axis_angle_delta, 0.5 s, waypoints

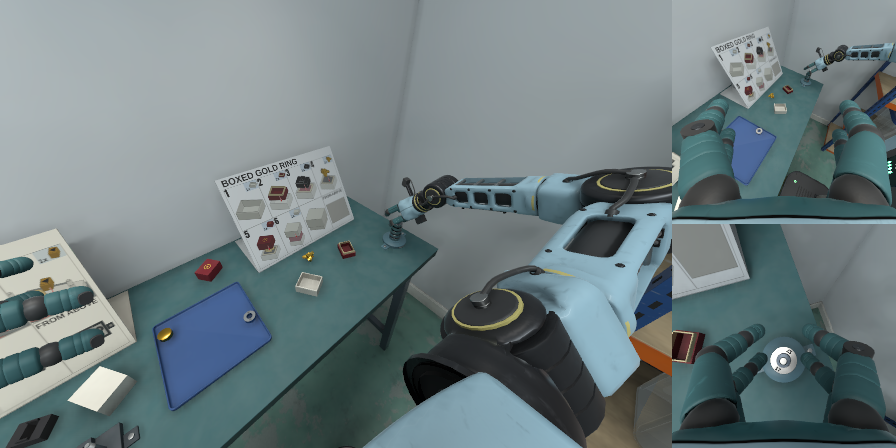R 433 -627 101, 59 -18 -79, -30 -96 0, 38, tips 19 -27 131, 19 27 131, -19 27 131, -19 -27 131. L 368 56 391, 32 -86 -40, -89 -41 17, 112, tips 19 66 131, 19 -66 131, -19 -66 131, -19 66 131. Base. Camera 116 -59 564, 58 -52 -63, -67 -74 0

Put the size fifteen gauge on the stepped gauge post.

right position: 0.6 5.7 6.7; rotation: -0.02 -0.02 1.00 8.1; gripper: 3.8; thumb: 0.0 0.0 0.0; index: 0.0 0.0 0.0; middle: 0.0 0.0 0.0; ring: 0.0 0.0 0.0
left position: 0.0 0.0 0.0; rotation: -0.75 -0.66 0.03 0.1
